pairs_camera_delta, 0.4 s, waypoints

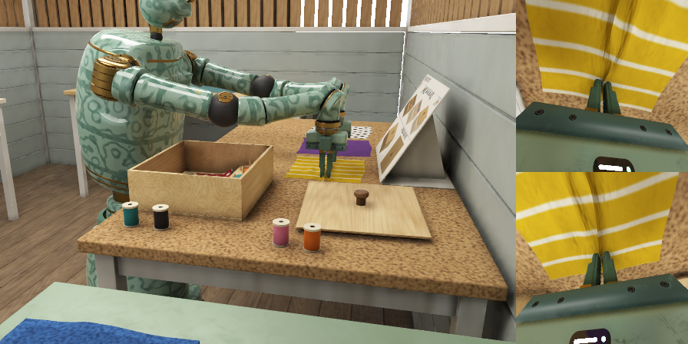R 193 3 1338, 0 96 29, 97 7 -23, 7. L 237 -46 1503, -1 96 29, -97 -8 23, 6. Base. Camera 1202, 0 -96 -29

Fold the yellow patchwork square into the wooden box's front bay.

R: position x=+0 y=+4 z=+1 rotation rx=+0.0 ry=-0.1 rz=+0.3 grip=+1 | L: position x=+0 y=+4 z=+1 grip=-5 | base forward=+0 left=+0 turn_left=+0.0
